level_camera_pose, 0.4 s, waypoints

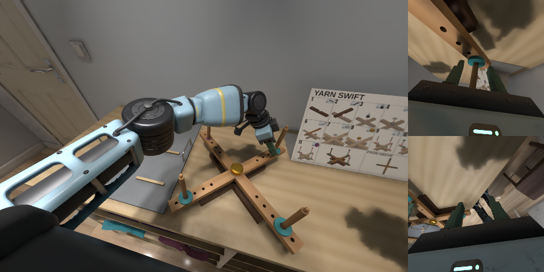R 448 259 91, -21 97 -11, 48 0 -87, 56. L 267 387 360, 57 81 -14, 25 -1 97, 53. Base. Head 14 43. Camera 489, 0 68 73, 100 0 0
R612565273479597489548500413056 L567597340557581486525499597053 B500500500 E500500

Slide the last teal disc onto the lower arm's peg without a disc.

R612564273 L528593336558581495510499599053 E499499
